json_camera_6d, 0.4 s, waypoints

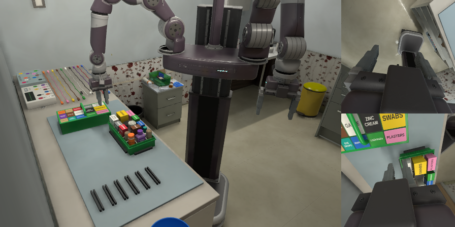R -326 -56 1191, -1 87 50, 86 -25 45, 23. L 358 -3 849, -2 86 51, -96 -16 24, 94. Base. Camera 718, 2 -86 -50
{"right": {"position": [-0.326, -0.056, 1.191], "rotation": [-0.515, -0.432, 0.741, 0.857, -0.250, 0.450], "gripper": 0.023}, "left": {"position": [0.358, -0.003, 0.849], "rotation": [-0.284, 0.483, -0.828, -0.959, -0.160, 0.235], "gripper": 0.094}, "base": [0.000, 0.000, 0.000]}

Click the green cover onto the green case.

{"right": {"position": [-0.449, -0.076, 1.236], "rotation": [-0.491, -0.447, 0.748, 0.871, -0.234, 0.431], "gripper": 0.023}, "left": {"position": [0.357, -0.004, 0.849], "rotation": [-0.284, 0.484, -0.828, -0.959, -0.160, 0.235], "gripper": 0.094}, "base": [0.000, 0.000, 0.000]}
